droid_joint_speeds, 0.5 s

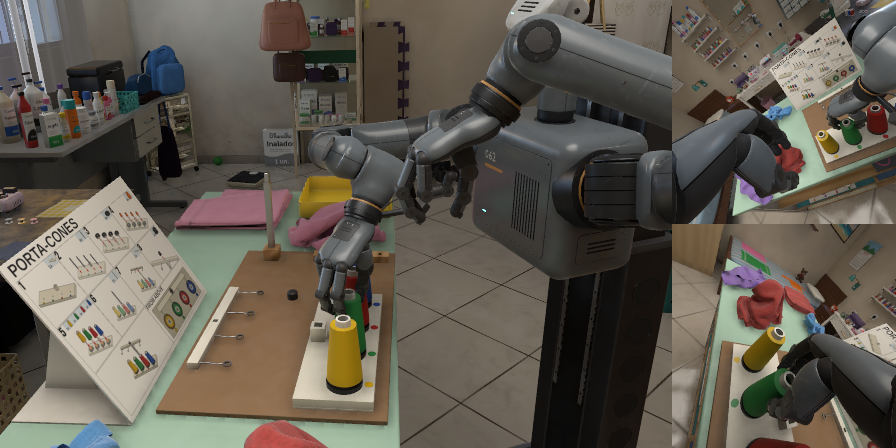R joints 69 48 -55 117 -123 76 -130, 459 49 127, 3 2 -100, 86 52 4, 39, tips 17 16 123, 26 73 125, 6 72 125, -14 43 57. L joints 97 117 -60 127 -67 75 -156, 391 218 341, 0 0 -100, -97 24 0, 34, tips 17 -21 124, 26 -72 124, 6 -73 125, -13 -40 66. Torso joints 559. Camera 749 888 623, -29 -88 -37, -95 32 -3

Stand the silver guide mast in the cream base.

[0.17, 0.00, 0.12, -0.08, 0.24, 0.14, -0.07, 0.40, 0.000, -0.015, 0.000, 0.003, 0.022, 0.000, 0.000, 0.025, 0.000, 0.000, -0.003, 0.013, 0.00, 0.00, 0.00, 0.00, 0.00, 0.00, 0.00, 0.64, 0.000, 0.000, 0.000, 0.000, 0.000, 0.000, 0.000, 0.000, 0.000, 0.000, 0.000, 0.000, 0.000]
